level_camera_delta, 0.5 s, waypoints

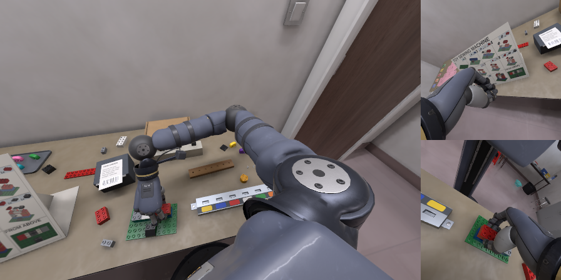R -158 494 159, 1 100 1, 13 0 -99, 26, tips 15 25 124, 24 66 125, 6 67 125, -10 43 56, -22 42 51. L -499 285 -64, 0 100 0, 67 0 -74, 0, tips 15 -41 124, 23 -50 125, 6 -49 125, -10 -41 60, -22 -40 55. Base. Head -42 46. Camera 550, 0 72 70, 100 0 0

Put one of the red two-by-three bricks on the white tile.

R500512500500500500485t502526492i498487496m500488495r500500500l501500500 L500500500t500498499i500501500m500501499r500500499l501500499 B500500500
